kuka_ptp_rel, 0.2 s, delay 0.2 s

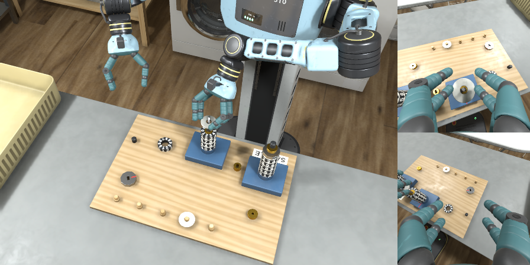R joints 19 62 1 126 78 -82 92, 483 -263 249, 54 38 -76, 57 -82 0, 71, tips 19 -44 131, 19 44 131, -19 44 131, -19 -44 131. L joints 111 15 -110 119 -121 73 13, 460 -31 186, 65 -12 -75, -17 -99 1, 38, tips 19 27 131, 19 -27 131, -19 -27 131, -19 28 131. Torso joints 730. Camera 1116 266 1111, -53 -26 -81, -44 90 0

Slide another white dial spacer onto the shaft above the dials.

R: GRIP(71.7)
L: PTP_REL {A1 0.04, A2 0.23, A3 -0.05, A4 0.41, A5 -0.11, A6 0.09, A7 0.17}
L: GRIP(37.8)
